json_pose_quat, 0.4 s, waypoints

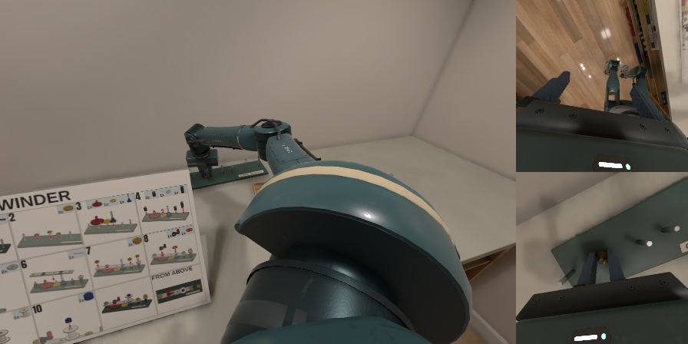R 535 -602 29, 17 -26 -95, -86 -52 -1, 21. L 306 294 338, 0 0 -100, 0 -100 0, 110. Base. Head -66 34. Camera 66 -80 492, 34 -75 -56, -91 -41 0
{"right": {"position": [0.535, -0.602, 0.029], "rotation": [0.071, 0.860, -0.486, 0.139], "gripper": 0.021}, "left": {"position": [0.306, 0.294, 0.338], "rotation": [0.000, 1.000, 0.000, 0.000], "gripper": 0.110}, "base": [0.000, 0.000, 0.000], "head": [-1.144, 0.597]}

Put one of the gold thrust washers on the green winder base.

{"right": {"position": [0.535, -0.602, 0.033], "rotation": [0.070, 0.860, -0.486, 0.138], "gripper": 0.036}}
